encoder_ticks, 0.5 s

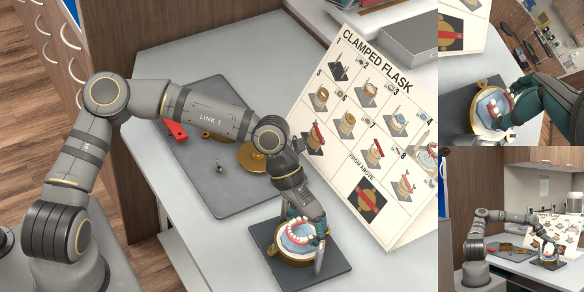R joints 131 -61 95 98 36 52 41, 502 -149 75, -5 -2 -100, 24 -97 1, 57, tips 12 -1 105, 18 70 106, 4 66 105. Torso joints 529. Base. Camera 27 -698 1038, 32 62 -72, 89 -46 0
3533,1355,3134,3169,2455,2640,2513,57,12,-1,105,18,70,106,4,66,105,529,0,0,2048

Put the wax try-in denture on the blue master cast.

3535,1349,3143,3173,2460,2630,2516,42,13,12,106,17,68,106,3,58,103,529,0,0,2048
